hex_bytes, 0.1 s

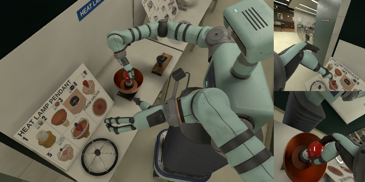R -43 786 630, 0 100 1, 53 1 -85, 51, tips 12 6 104, 18 70 105, 3 69 105. L -34 421 221, -67 53 52, 66 13 74, 81, tips 13 10 103, 18 -89 104, 3 -89 105. Base. Camera 935, 0 83 56, 100 0 0

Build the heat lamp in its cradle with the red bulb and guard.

7FC80680B7FE802A7C8E2800800800800800800800800800800800800800800800000800800800800800800800800800800800800
